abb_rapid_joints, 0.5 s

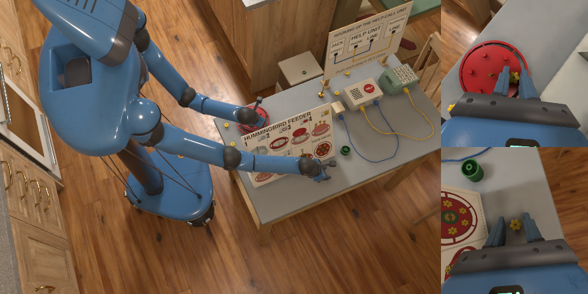R joints 15 45 41 14 -55 155, 778 -361 29, 55 5 -83, 9 -100 0, 38. L joints -40 25 83 -30 -100 -108, 551 -35 64, 39 32 -87, 63 -78 0, 24. Torso joints 641. Base. Camera 297 -891 1690, 2 42 -91, 98 -20 -7
T_ROB_R: MoveAbsJ [15.3,44.6,41.5,13.8,-54.8,154.6], vmax, fine, tool0;
T_ROB_R: g_MoveTo 38.5;
T_ROB_L: MoveAbsJ [-39.9,25.1,83.2,-30.0,-100.4,-108.5], vmax, fine, tool0;
T_ROB_L: g_MoveTo 23.6;
Set_torso [641.4];
Set_base [0.0,0.0,0.0];

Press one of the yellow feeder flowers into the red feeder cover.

T_ROB_R: MoveAbsJ [15.3,45.2,38.9,14.1,-52.8,154.0], vmax, fine, tool0;
T_ROB_R: g_MoveTo 0.5;
T_ROB_L: MoveAbsJ [-40.0,25.5,82.5,-30.1,-100.5,-108.5], vmax, fine, tool0;
T_ROB_L: g_MoveTo 38.6;
Set_base [0.1,0.2,0.0];
